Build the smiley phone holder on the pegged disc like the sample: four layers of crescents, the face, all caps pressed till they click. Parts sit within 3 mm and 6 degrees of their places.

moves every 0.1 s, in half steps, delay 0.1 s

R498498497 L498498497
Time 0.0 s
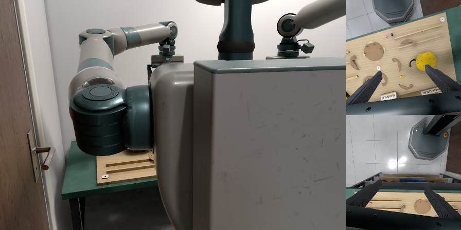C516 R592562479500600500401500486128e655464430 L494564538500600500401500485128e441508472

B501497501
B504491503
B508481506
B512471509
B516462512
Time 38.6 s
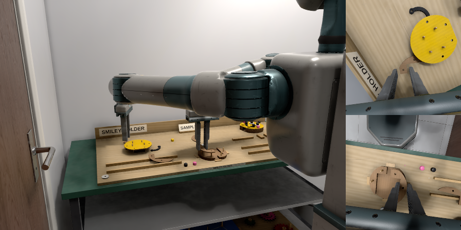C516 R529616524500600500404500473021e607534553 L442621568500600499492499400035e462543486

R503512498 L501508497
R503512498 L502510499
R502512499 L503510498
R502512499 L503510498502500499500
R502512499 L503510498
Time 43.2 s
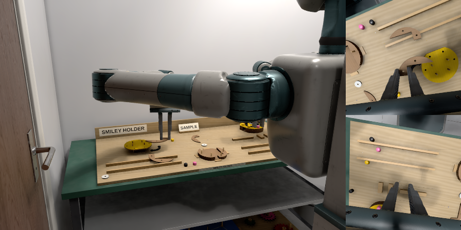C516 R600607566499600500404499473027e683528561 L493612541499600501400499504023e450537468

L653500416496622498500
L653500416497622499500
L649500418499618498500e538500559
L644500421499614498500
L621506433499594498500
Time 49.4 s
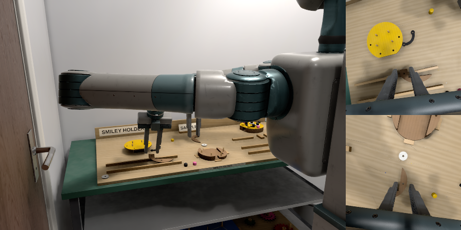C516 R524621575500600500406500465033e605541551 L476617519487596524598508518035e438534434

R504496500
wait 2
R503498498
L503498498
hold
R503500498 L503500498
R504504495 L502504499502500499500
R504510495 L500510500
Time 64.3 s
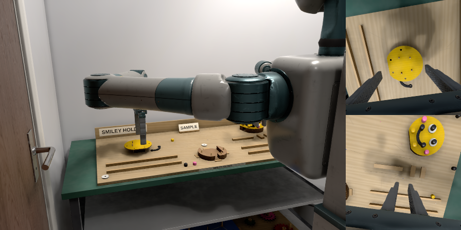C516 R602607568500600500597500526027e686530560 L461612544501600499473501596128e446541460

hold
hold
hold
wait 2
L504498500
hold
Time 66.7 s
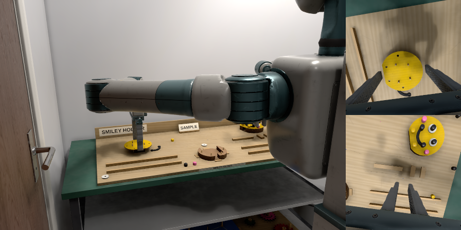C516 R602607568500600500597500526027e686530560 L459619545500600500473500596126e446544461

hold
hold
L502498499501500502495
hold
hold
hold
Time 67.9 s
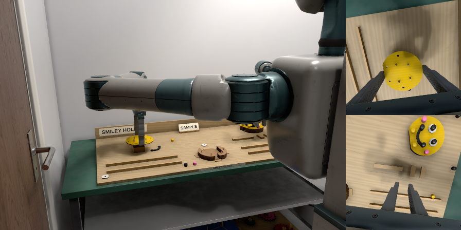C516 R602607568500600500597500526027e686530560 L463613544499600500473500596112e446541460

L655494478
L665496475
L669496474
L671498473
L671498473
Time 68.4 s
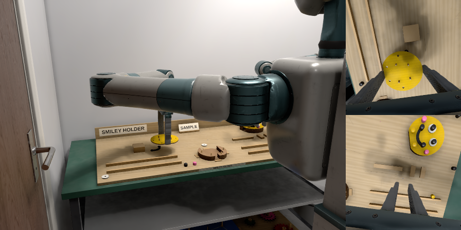C516 R602607568500600500597500526027e686531560 L492611540499600500473499596112e449541467

L671498473499502498500e555506583
L671498473e563504588
L669500474e573504593
L662502474e580508592
L650504477e581508587
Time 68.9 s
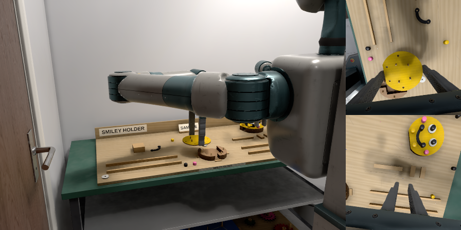C516 R602606568500600500597500526027e686530560 L527611536499600500474500597112e461541484

L617512480
L582522485
L544518492
hold
hold
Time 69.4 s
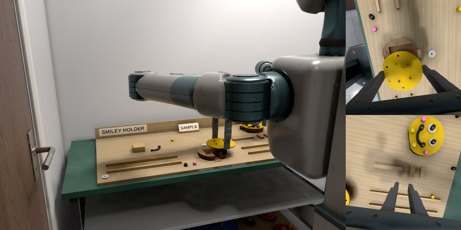C516 R602607568500600500597500526027e686530560 L550614533499600500474500597112e474544497

hold
hold
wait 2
L496500498
hold
hold
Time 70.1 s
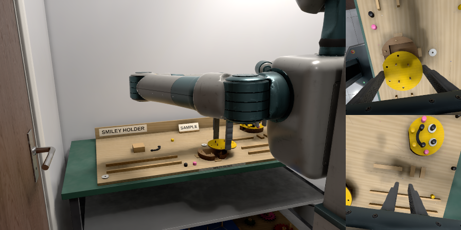C516 R602607568500600500597500526027e686530560 L551615533500600500474500597112e474544498

hold
hold
L490498495
L479498492
L459502487
L447504483
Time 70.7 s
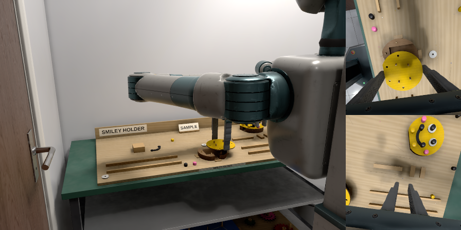C516 R602607568500600500597500526027e686530560 L549615532500600500474500597112e473544497

L450508484
L459508487
L477506493
L490506495
L498512497
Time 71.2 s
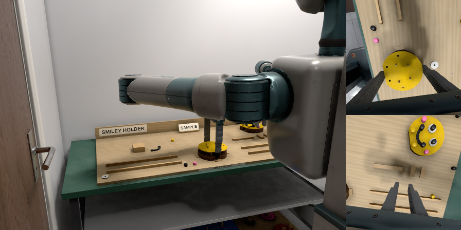C516 R602607568500600500597500526027e686530560 L540616530500600500474500597112e466545490

L501518497
L501518497
L501514497
L499508498
hold
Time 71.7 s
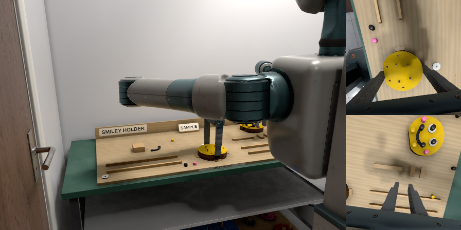C516 R602607568500600500597500526027e686530560 L540620530500600500474500597112e466547490

hold
hold
L501500497500500500516
hold
hold
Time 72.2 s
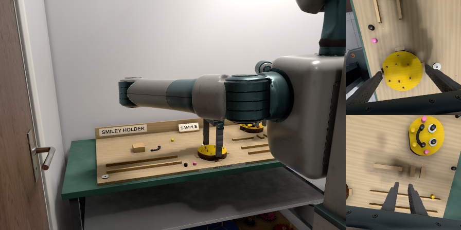C516 R602607568500600500597500526027e686530560 L540620529500600500474500597128e466548489

hold
R491498496500500500510 L500486500
R475498494 L500468500
R442498489 L499458498
R404498481 L498464497
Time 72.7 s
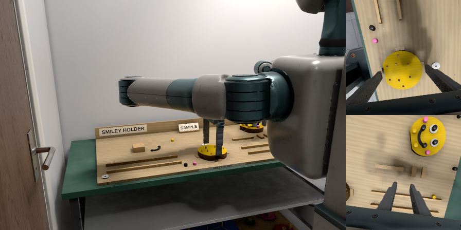C516 R600607567500600500597500526037e685530561 L540618530500600500474500597128e466547490

R368498475e369502524 L485478491500498500500
R346498470e345500519 L461490482502494499500
R336498469e333500510 L428496467502486499460
R332498467e334504500 L394498450500478500460
R332508467501498502500e335512491 L368498437500474500460
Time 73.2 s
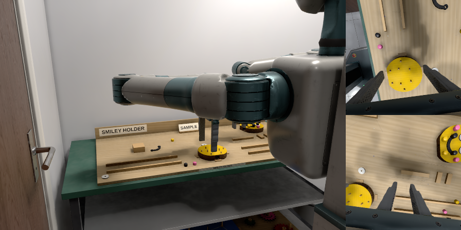C516 R572607563501600499597500526037e660530564 L533614527500600500470500595101e462544485

R333528468e336526481 L354498430500472500460
R344552471e342540472 L349498428500470500460
R365574475 L348498427500470500482e431490341
R400574481 L349498428498470501500
R440554490 L349496428498470501500
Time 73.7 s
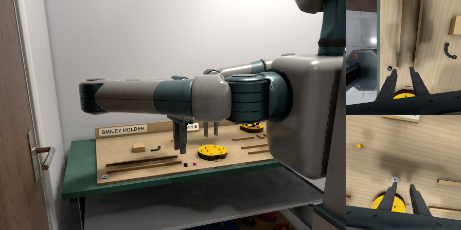C516 R540615556501600499596499526037e627535560 L503614512501600501451500587037e444543455

R475530497 L349498428499470503500
L349498428499468503500
L348498427499468503500
R502498499 L348498427500470500500
L346498428500470500500
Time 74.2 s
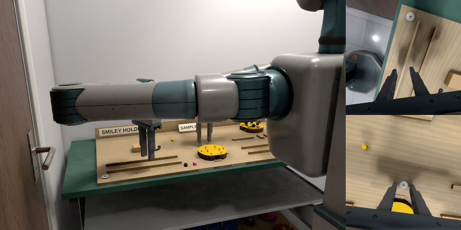C516 R535621556500600500596500526037e619539558 L471614498500600500433500574037e437541423

L347498429501470502500
L359512434499472503500
L377530441499476503500
L410540456499482503500
L446532472499488503500
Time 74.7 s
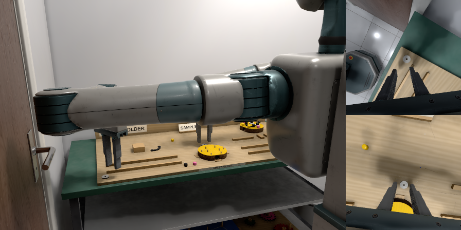C516 R534621556500600500596500526037e619539558 L442617484501600500420500560037e438540400

L475518485
hold
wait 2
L503498501500500500500
hold
R504498500
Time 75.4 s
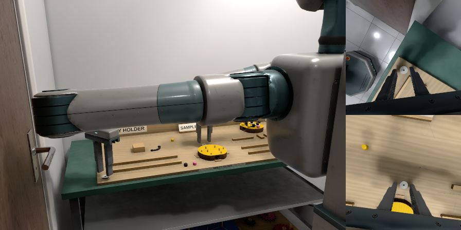C516 R534621556500600500596500526037e619539558 L437621482500600500418500557037e439540397

hold
hold
R504502500 L502500499
R506506499 L499504498
R506514499 L499512498
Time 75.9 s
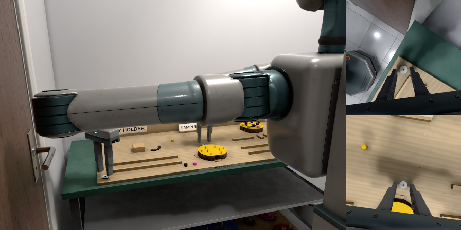C516 R535621556500600500596500526037e619539558 L437621482500600500418500557037e439540397

R504520500 L502518499
R504520500 L502518499
R502516499 L502514499
L502508499
hold
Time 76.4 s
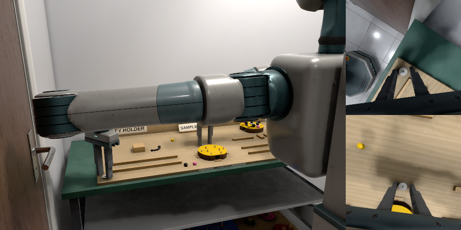C516 R535625556500600500596500526037e619542558 L436624482500600500418500557037e439541398

hold
hold
R503498498500500500482 L503496498500500500482
hold
hold
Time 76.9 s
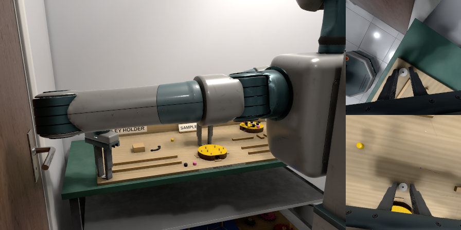C516 R535625556500600500596500526037e619542558 L436625482500600500418500557024e439541398

L502498499
L502498499500500500494
R502498499500500500495
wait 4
L504496500
hold
hold
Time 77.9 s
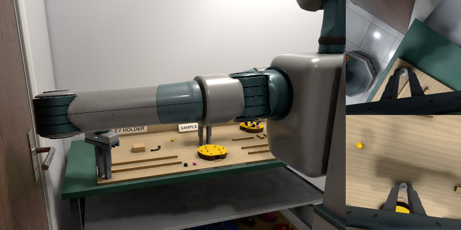C516 R535625556500600500596500526023e619542558 L436625482500600500418500557024e439541398

L504496500
hold
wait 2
R504476495500498500500
R509452488500494500500
R520432460500486500500
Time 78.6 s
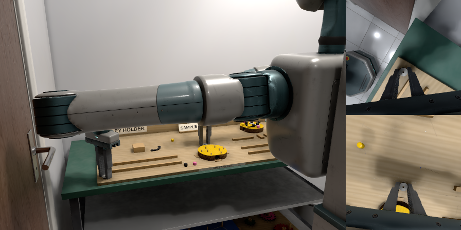C516 R535624556500600500596500527023e619542558 L437625482500600500418500557024e439541398

R535430430500476500500e521454508 Le499500505
R544446403500466500500e526460508
R549470395500462500500 Le499500503
R541494414499470498500
R528506443497480499500
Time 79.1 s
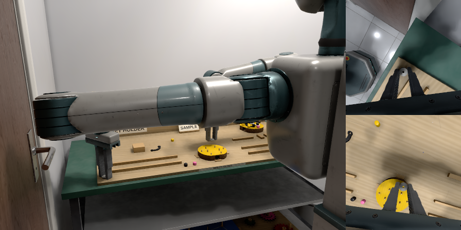C516 R542613540500600501589500545023e624534559 L437625482500600500418500557024e439542398

R515514470497490499500
R506512487
R502506496
hold
R503500498
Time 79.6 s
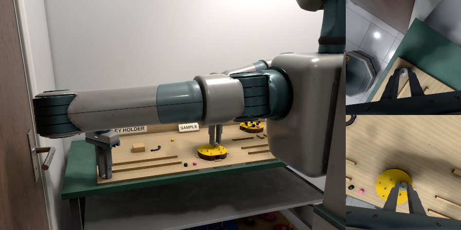C516 R544615535500600500586500551023e625534560 L437625482500600500418500557024e438541398

hold
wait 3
R502502499
R500506500
R500508500
R500510500
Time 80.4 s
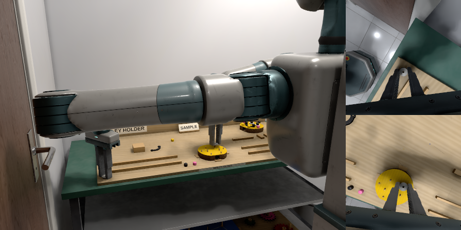C516 R544616535500600500586500551023e625534560 L437625482500600500418500557024e438541398

R502510499
R503510498
R503510498
R502508499
R502506499
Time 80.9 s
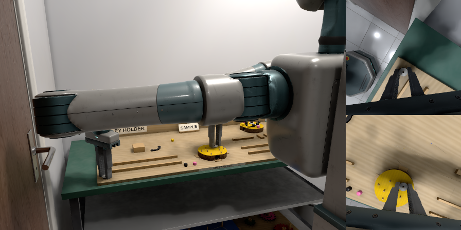C516 R544618535500600500586500551023e624536560 L437625482500600500418500557024e438541398

hold
hold
hold
R502498499500500500510
R502498499500500500508
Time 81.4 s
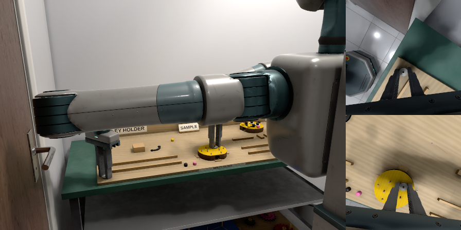C516 R544619535500600500586500551024e624537560 L437625482500600500418500557024e438541398

hold
hold
R503496498 L502494499
R503480498 L504474500
R505466501 L508450502
R517464508 L528428511
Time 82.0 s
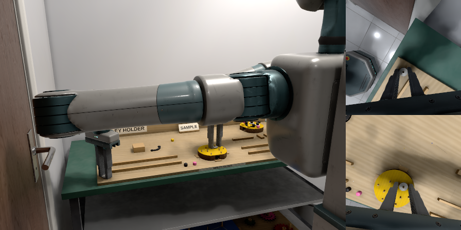C516 R544619535500600500586500551031e624536560 L437624482500600500418500557024e439541398

R536476520 L552422524
R570488542500502500500 L590440544
R601494562500502500495 L621464560500500500500
R627498577500504500500 L641484571
R640498583 L651494574
